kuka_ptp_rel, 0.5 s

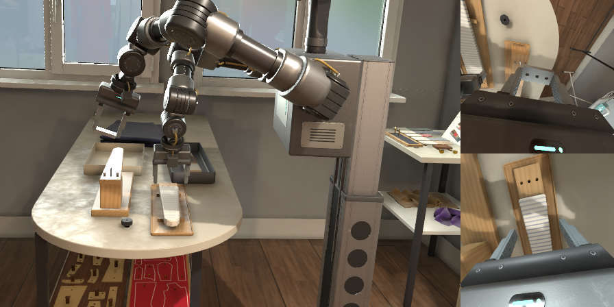R joints 102 -11 -123 94 -74 12 94, 463 -59 84, 3 -33 -94, -99 -12 1, 86. L joints 118 12 -117 88 -60 11 82, 637 94 272, 33 -10 -94, 94 9 32, 57. Torso joints 736. Base. Camera 383 1603 614, -6 -97 -25, -100 5 6

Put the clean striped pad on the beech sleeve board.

R: PTP_REL {A1 0.41, A2 -0.67, A3 -0.55, A4 -0.66, A5 0.61, A6 0.95, A7 0.63}
L: PTP_REL {A1 0.07, A2 0.19, A3 0.02, A4 0.11, A5 0.01, A6 0.03, A7 -0.06}
L: GRIP(46.8)
